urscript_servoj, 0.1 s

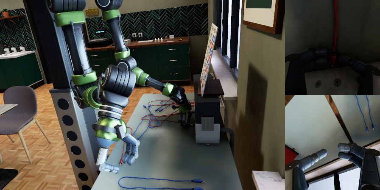R joints 45 -3 120 -34 -95 -114, 321 -537 297, 15 -6 -99, 47 88 2, 24, tips 0 -21 129, 12 20 130, -12 20 131. L joints -9 1 65 -40 -57 -83, 469 204 2, 8 -11 -99, 41 91 -7, 24, tips 0 21 129, 12 -20 131, -12 -20 131. Torso joints 811. Base. Camera 512 -962 679, -24 90 -36, 97 21 -11
servoj([0.7911, -0.0551, 2.1017, -0.5982, -1.6527, -1.9885]) # right
rq_move(206) # right
set_thumb([0.000, -0.021, 0.129]) # right
set_index([0.012, 0.020, 0.130]) # right
set_middle([-0.012, 0.020, 0.131]) # right
servoj([-0.1604, 0.0204, 1.1425, -0.7034, -0.9963, -1.4462]) # left
rq_move(206) # left
set_thumb([0.000, 0.021, 0.129]) # left
set_index([0.012, -0.020, 0.131]) # left
set_middle([-0.012, -0.020, 0.131]) # left
set_torso([0.811])
set_base([0.000, 0.000, 0.0000])

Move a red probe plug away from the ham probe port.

servoj([0.7893, -0.0539, 2.0999, -0.5994, -1.6535, -1.9872]) # right
rq_move(205) # right
set_thumb([0.000, -0.021, 0.130]) # right
set_index([0.012, 0.020, 0.131]) # right
servoj([-0.1593, 0.0359, 1.0953, -0.7165, -0.9711, -1.4217]) # left
rq_move(205) # left
set_thumb([0.000, 0.022, 0.130]) # left
set_middle([-0.012, -0.019, 0.131]) # left
